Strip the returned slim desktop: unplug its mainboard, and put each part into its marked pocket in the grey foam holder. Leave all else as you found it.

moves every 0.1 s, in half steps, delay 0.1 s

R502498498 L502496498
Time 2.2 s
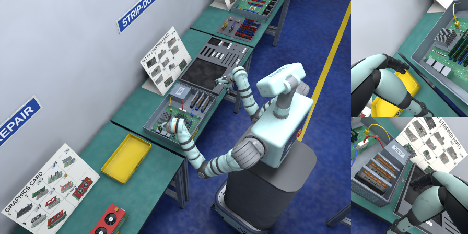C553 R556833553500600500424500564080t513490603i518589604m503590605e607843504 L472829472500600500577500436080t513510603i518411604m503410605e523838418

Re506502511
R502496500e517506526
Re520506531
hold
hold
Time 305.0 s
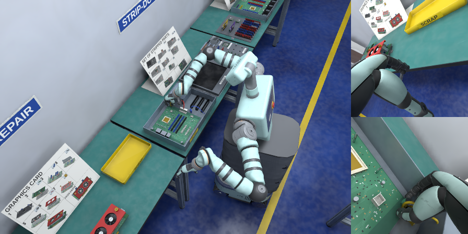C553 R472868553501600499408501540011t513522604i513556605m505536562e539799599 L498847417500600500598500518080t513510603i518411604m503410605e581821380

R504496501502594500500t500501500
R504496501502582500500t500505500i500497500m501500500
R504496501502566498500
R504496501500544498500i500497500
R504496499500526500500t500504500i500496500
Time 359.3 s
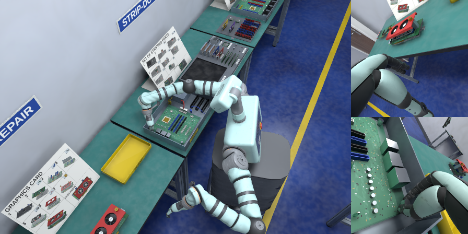C553 R444868506500600499515499401002t513528605i513549605m505537553e506824554 L486847367500600500596500529080t513510603i518411604m503410605e572821340

R504498501502560500500t500499500i500502500
R504498503500586500500t500499500i500503500
R504496503500596500500t501498499i500503500
R504496501500598502500t501496499i500505500m500500501
R502496500500598502500t500496500m500499504
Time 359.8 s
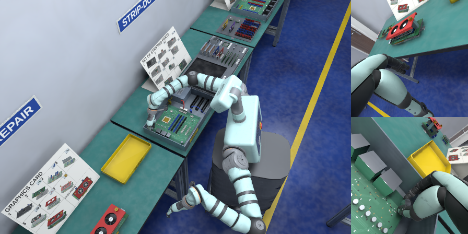C553 R444868507501600501448501415006t513526604i513553605m505537553e513821569 L486846367500600500596500529080t513510603i518411604m503410605e572821340

R502496498500596502500i499504500m500499503
R502496498500596502500m500499506
R502496500500598500500i499502500
R500496502500598500500m500500504
R500496502502598502500
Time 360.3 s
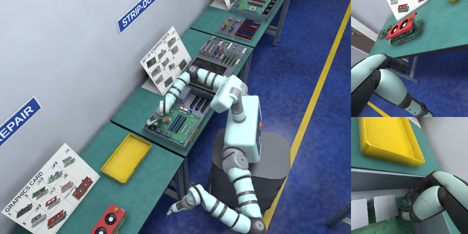C553 R445868506501600499401501490011t513522605i513557605m506536560e513809569 L486847367500600500596500529080t513510603i518411604m503410605e572821340

R502496502504598503500i500499500m500500502
R502494502504598501500e469472410
R502494500502598500500m500501501
R502494500502596500500t500503500i500498500
R504494501504580499500t500505500i501496500
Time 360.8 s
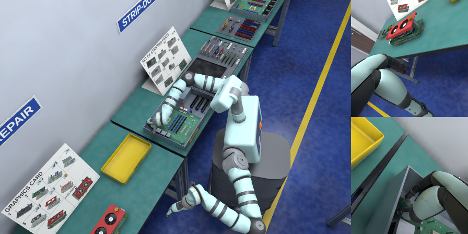C553 R444868506500600498432501574011t513523605i513556605m506536562e505802549 L486847367500600500596500529080t513510603i518411604m503410605e572821340

R504494501504562499500t500505500
R504494501502540500500t499505500i500496500
R504496503500524500500t500505500i500496500
Rt500505500i500496500
Rt500502499i500499499
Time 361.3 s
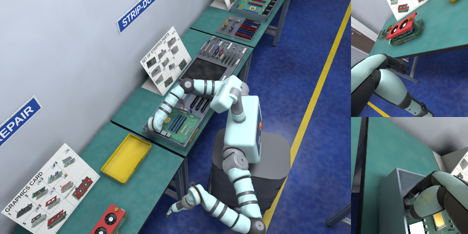C553 R444868506500600499470501596003t513529605i513552605m506537562e503801534 L486847367500600500596500529080t513510603i518411604m503410605e572821340

Rt501506497i501495498m500500499
Rt501510496i501491497m500500497
R502496500t501511496i501490497
R502496500500498500500m500500497
R502496500500486500500m500500497
R502496502500466500500
R504496503500436500500m500500497
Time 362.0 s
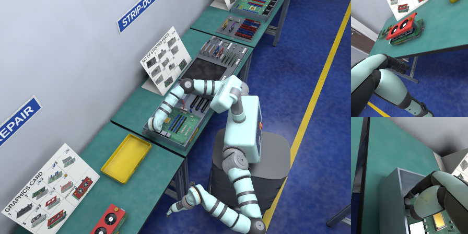C553 R444868506500600500466500594001t512530604i513551605m506537558e503801535 L486847367500600500596500529080t513510603i518411604m503410605e572821340

R504496503500412500500
R502496502500400500500
R502498502498398500500m500500498
R502496500498396500500e529530588
R502496500498396500500
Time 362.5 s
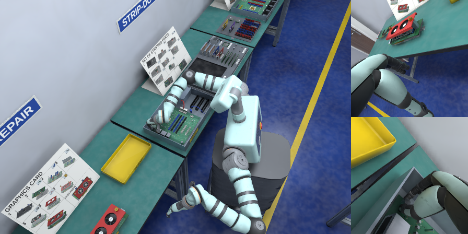C553 R444868506501600500409500541001t512530604i513551605m506537555e507804557 L486846367500600500596500529080t513510603i518411604m503410605e572821340

R502498500498396500500m500501498
R504498501498396500500
R502498500498398500500
R502498500498398500500
R502496500498398502500
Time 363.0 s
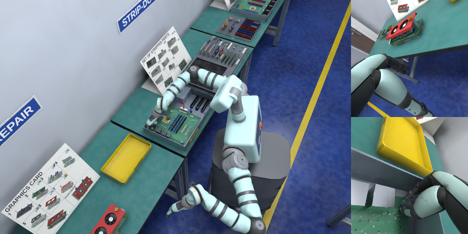C553 R445868507501600501415502447001t512530604i513551605m506538553e514813572 L486846367500600500596500529080t513510603i518411604m503410605e572821340

R502498500498396502500
R502498500500396500500
R502498498500400500500
R504498499500424500500
R504496499500454500500t501508498i501494498
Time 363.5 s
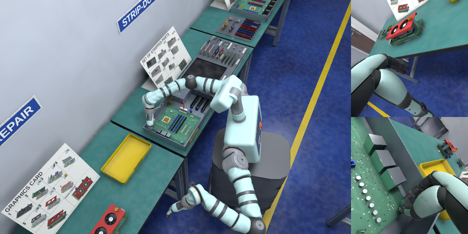C553 R444868507500600500495500400002t513530604i513550605m506538552e509824560 L486846367500600500596500529080t513510603i518411604m503410605e572821340

R504496499502490500500t500503499i500498499
R504498499502526498500t500500499i500501500
R504498501502560498500t500500499i500502500e523492556
R504498503502586500500t500499500i499503501
R504498503502596502500t501499500i500503500
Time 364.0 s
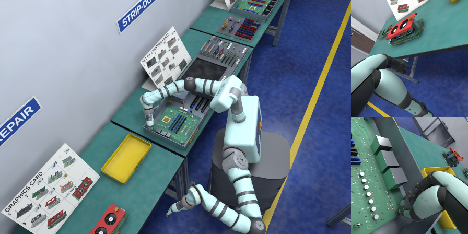C553 R444868506501600500491500400005t512527604i513551605m506538552e509823561 L486847367500600500596500529080t513510603i518411604m503410605e572821340

R504498501500596502500t501498500i500503500
R504496501500598502500
R502496500500596500500i499504500
R502496500500596500500
R502496500500598502500
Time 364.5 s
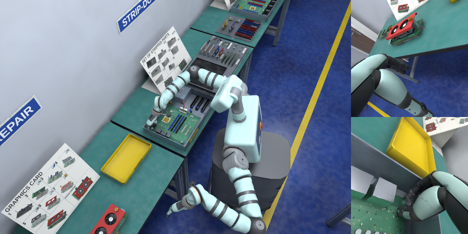C553 R445868507501600501416501446008t513525604i513554605m506538552e514811571 L486846367500600500596500529080t513510603i518411604m503410605e572821340

R502494500500598502500t500498500m500499504
R502496502502598502500m500499505
R502496502504598501500e468472418
R502496502504598501500m500498504
R502494500504598501500m500498503
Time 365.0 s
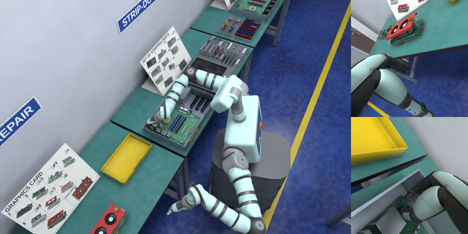C553 R444868506501600499407501536010t513524604i512556605m506537557e508802558 L486847367500600500596500529080t513510603i518411604m503410605e572821340

R502494500502596500500t500501501i500499501m499500505
R504494501502580498500t500504501i500497501
R504494501502560498500t500504500i501496500
R504496503502540500500t500506500i501494500
R504496503502524500500t500506500i501494500
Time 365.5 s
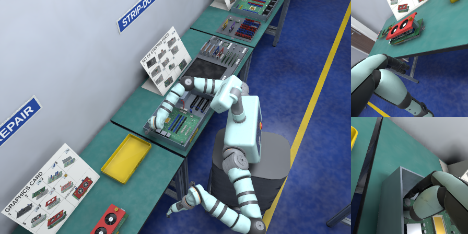C553 R444868506500600499460501592006t513526605i513554606m505536562e504799536 L486847367500600500596500529080t513510603i518411604m503410605e572821340

R504496501i500495500
R502496500500502500500t500503499i500497499
R502498500500502500500t500506497i501492497m500500499
R504498501t501510496i502489496m500500497
Rt501510496i502488495
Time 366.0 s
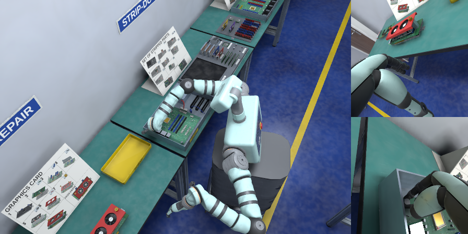C553 R444868506500600500471500596002t513529605i513551606m505537562e503800533 L486847367500600500596500529080t513510603i518411604m503410605e572821340

R504496501500496500500i502489496m500500497
R504496501500484500500m500500497
R504494503500466500500
R504496503500436500500t501506498i501492497m500500497
R504496503500410500500t500505499i500493498
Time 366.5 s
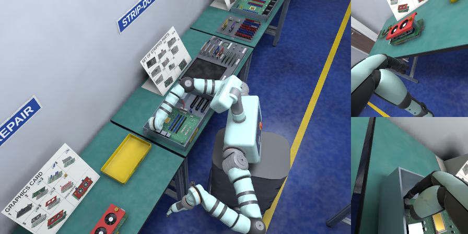C553 R444868506500600500458500591001t513530604i514550605m505537558e504799536 L486847367500600500596500529080t513510603i518411604m503410605e572821340

R504496503498400500500t500507498m500500498e518512593
R502496500498398500500t500508498i501491497m500500498
R502496500498398500500t500509497i502490496m500500498
R504496501498396500500t501510497i502489496m500500498
R504496501498396500500m500501498
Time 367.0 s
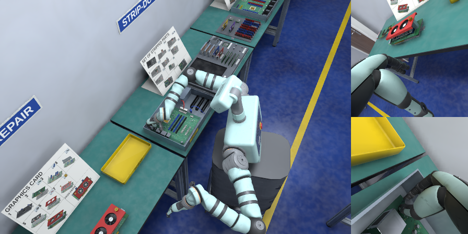C553 R444868506501600500403501522001t513529604i513550605m505537555e509803561 L486846367500600500596500529080t513510603i518411604m503410605e572821340

R504498501498396500500t501509497
R504496503498398500500
R502496502498398502500
R502496500498396502500
R502496500498396500500
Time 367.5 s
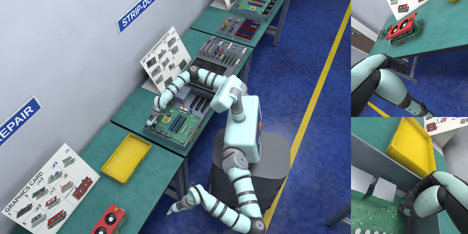C553 R445868507500600502427501431001t513530604i513550605m505538553e514813572 L486847367500600500596500529080t513510603i518411604m503410605e572821340

R502498500498398498500
R502496500498402500500
R504496499498424500500
R504496499500454500500t500507498i501492498
R504496501502492500500t500503499i500498499
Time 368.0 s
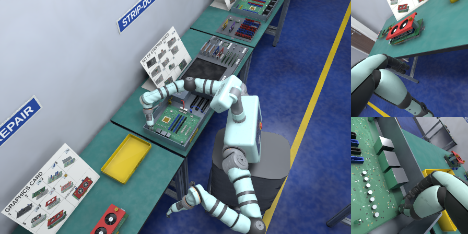C553 R444868507500600499508499400002t513529604i513550605m505538553e507823557 L486847367500600500596500529080t513510603i518411604m503410605e572821340

R504496501502528500500t500501500i500501500
R504498503502562500500t500499500i500502500
R502498502502586500500i500503500
R502498502500594500500t501498500i500503500
R504496501500596502500t501497500i500504500
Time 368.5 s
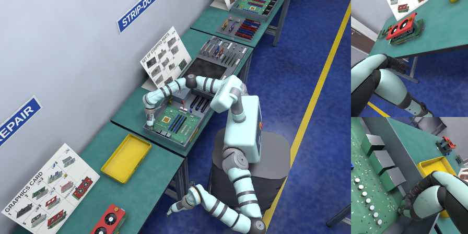C553 R444868507501600501474501404005t513527605i513552605m505538553e511822566 L486847367500600500596500529080t513510603i518411604m503410605e572821340

R504496501500598502500t500497500m500500502
R502496500500598502500
R502496500500596502500
R502496500500598502500t500499500m500500502
R502496500500598502500m500499505e475468450
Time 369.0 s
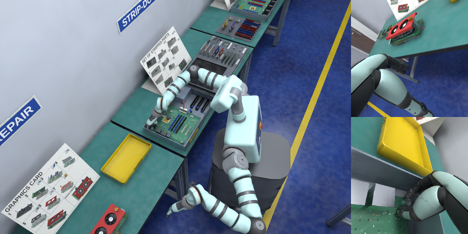C553 R445868507501600500407501463010t513524605i513556605m505538554e514809571 L486847367500600500596500529080t513510603i518411604m503410605e572821340

R500494500502598502500t500499500m500499505
R500494502502598500500m500500503
R502496502502598500500i499500500m500500502e471472410
R504496501502598500500m500500502
R504494501502596498500t500503500i500498500m500500503
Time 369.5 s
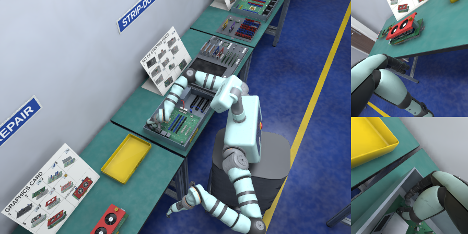C553 R444868507500600499415501552010t513523604i513556605m505537559e507801553 L486847367500600500596500529080t513510603i518411604m503410605e572821340

R502494500502580498500t499505500i500495500
R502494500502562500500
R504496501502542500500t500505500i500495500
R504496501502524498500t500505500i500495500
Rt500503500i500499500
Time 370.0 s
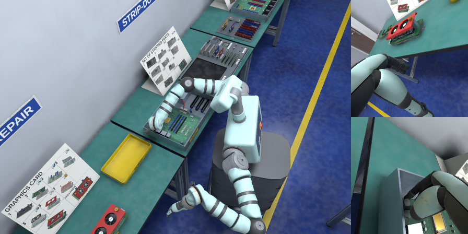C553 R444868506499600499466500594004t512528605i513552605m505537562e504799535 L486847367500600500596500529080t513510603i518411604m503410605e572821340

R504498501500502500500t501504499i501496499
Rt501507497i502491497m500500498
Rt501510496i502488496m500500497
R502496502500498500500
R502496502500484500500t501511497i502488496m500500497
R502496502500466500500
